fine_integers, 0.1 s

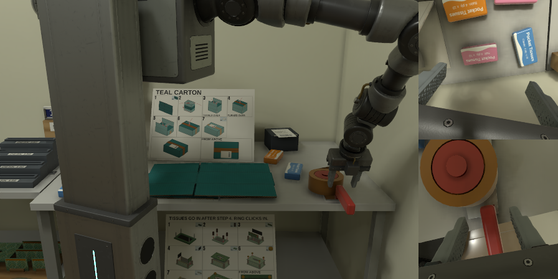R 345 -498 63, 39 13 -91, 34 -94 0, 58. L 514 398 224, 0 0 -100, 0 100 0, 110. Base. Camera -748 -532 517, 88 37 -30, 39 -92 -1
34512,-49795,6280,-29627,-5126,-6348,5789,51404,39795,22367,6,-31407,2,11000,0,0,0

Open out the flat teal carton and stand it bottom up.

34534,-49788,8135,-29611,-5135,-6335,5789,51399,39834,22363,8,-31411,6,11000,-1,-1,-1
